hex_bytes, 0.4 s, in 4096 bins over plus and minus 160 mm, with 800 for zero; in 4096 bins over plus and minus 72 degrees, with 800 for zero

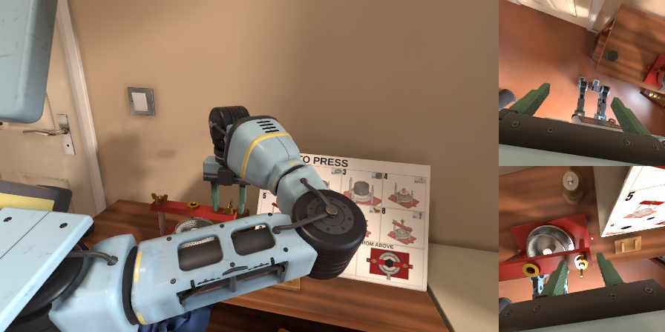R -39 325 553, 0 100 0, 99 0 -15, 52. L -615 134 572, 0 100 0, 99 0 -12, 110. Base. Camera 484, 1 36 93, 100 -4 0

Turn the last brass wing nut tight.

8018028048017FE8CFAE0800800800800800800000800800800
